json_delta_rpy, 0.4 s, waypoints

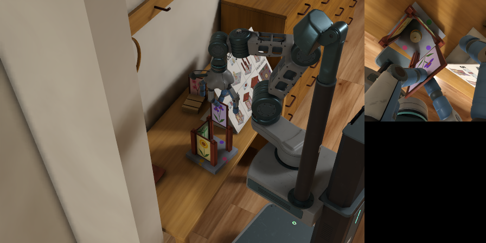R 379 65 1069, 0 0 -100, 2 -100 0, 0, tips 0 -9 157, 79 0 157, 0 9 157, -79 0 157. Base. Camera -423 1075 2224, 51 -51 -70, -74 -67 -6

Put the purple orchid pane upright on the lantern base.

{"arm": {"position": {"x": 0.8, "y": -3.0, "z": -68.0}, "thumb": {"thumb_x": 0.0, "thumb_y": 8.5, "thumb_z": -4.3}, "index": {"index_x": 0.1, "index_y": 0.0, "index_z": -0.1}, "middle": {"middle_x": 0.0, "middle_y": -14.8, "middle_z": -8.9}, "ring": {"ring_x": -0.6, "ring_y": 0.0, "ring_z": 0.0}}}
